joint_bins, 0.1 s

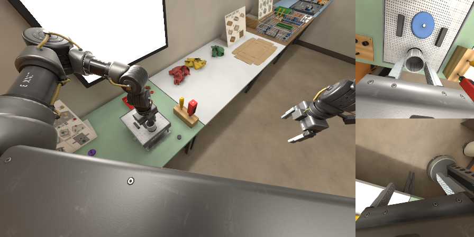R joints 115 64 -122 118 -77 5 -125, 419 -439 1127, 0 0 -100, -100 6 0, 110. L joints 91 30 -114 123 -69 -12 54, 409 208 1023, 0 0 -100, 80 -60 0, 51. Torso joints 915. Base. Camera 117 10 1595, 51 7 -86, 15 -99 0

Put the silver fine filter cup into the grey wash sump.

128 128 128 128 128 128 128 255 127 128 128 127 128 127 127 94 128 128 128 128
